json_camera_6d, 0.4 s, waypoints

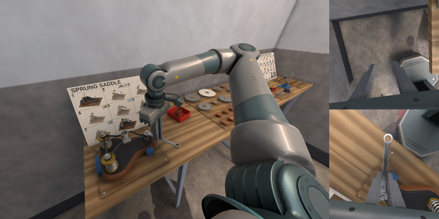R -30 114 506, 1 81 58, -52 50 -69, 14. L -521 179 273, 0 82 57, 86 -29 42, 44. Base. Head -38 35. Camera 488, 0 -82 -57
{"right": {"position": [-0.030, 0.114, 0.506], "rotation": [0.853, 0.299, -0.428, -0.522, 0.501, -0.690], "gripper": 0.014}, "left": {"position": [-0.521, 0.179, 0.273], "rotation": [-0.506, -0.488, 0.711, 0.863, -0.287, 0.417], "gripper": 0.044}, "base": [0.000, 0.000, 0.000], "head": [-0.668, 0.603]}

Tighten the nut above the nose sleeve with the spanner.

{"right": {"position": [-0.042, 0.121, 0.494], "rotation": [0.682, 0.413, -0.603, -0.731, 0.389, -0.561], "gripper": 0.000}, "left": {"position": [-0.522, 0.180, 0.273], "rotation": [-0.506, -0.490, 0.710, 0.863, -0.288, 0.416], "gripper": 0.044}, "base": [0.000, 0.000, 0.001], "head": [-0.667, 0.603]}
